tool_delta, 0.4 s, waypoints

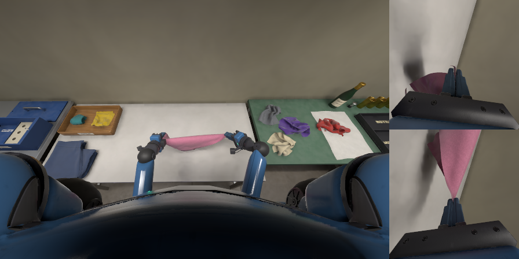R 199 704 367, -48 59 65, -46 -80 38, 2. L -193 704 367, 11 59 80, -5 -80 60, 6. Base. Head 0 60. Camera 946, 0 87 50, 100 0 0

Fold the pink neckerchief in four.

R499486513501498499498 L502488514501500500501 B500500500
